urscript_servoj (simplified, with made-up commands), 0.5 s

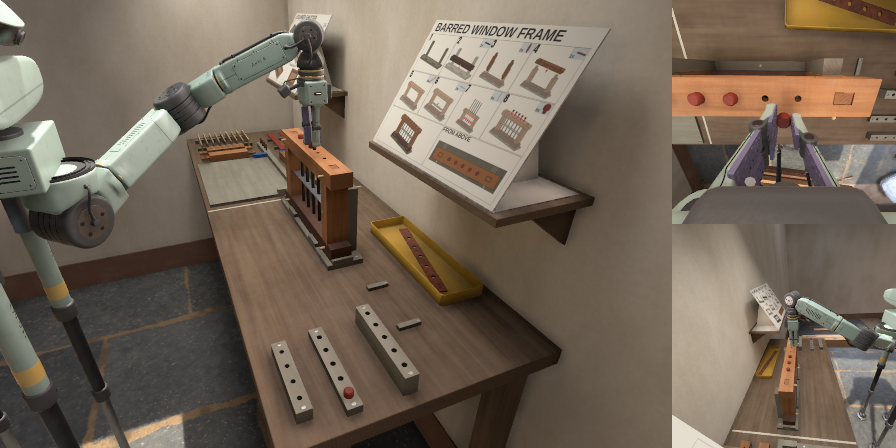R joints -47 114 73 64 -106 -114 -25, 783 113 316, 1 -1 -100, 0 -100 1, 17. Torso joints 609. Base. Camera 444 -871 622, 33 81 -48, 93 -38 0
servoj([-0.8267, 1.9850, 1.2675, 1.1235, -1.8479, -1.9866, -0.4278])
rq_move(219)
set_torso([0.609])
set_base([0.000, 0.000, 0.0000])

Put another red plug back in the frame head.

servoj([-0.7707, 1.9867, 1.3098, 0.9636, -1.7908, -2.0089, -0.3044])
rq_move(232)
